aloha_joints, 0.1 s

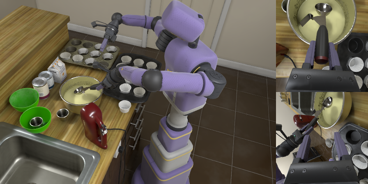R joints 117 119 -106 102 125 -64 -172, 275 -389 249, 68 47 -56, -19 -62 -76, 49. L joints 105 -13 -118 84 62 -37 -108, 362 -202 173, 44 -49 -76, -75 -67 0, 25. Torso joints 495. Camera 669 675 1042, -37 -62 -70, -89 46 6
[1.833, -0.221, -2.058, 1.474, 1.087, -0.652, -1.878, 0.37, 2.047, 2.080, -1.844, 1.788, 2.175, -1.121, -2.994, 0.72, 0.495]

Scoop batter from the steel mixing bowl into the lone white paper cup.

[1.731, -0.224, -2.037, 1.421, 1.004, -0.676, -1.900, 0.00, 2.036, 2.077, -1.837, 1.789, 2.180, -1.117, -2.996, 0.73, 0.495]
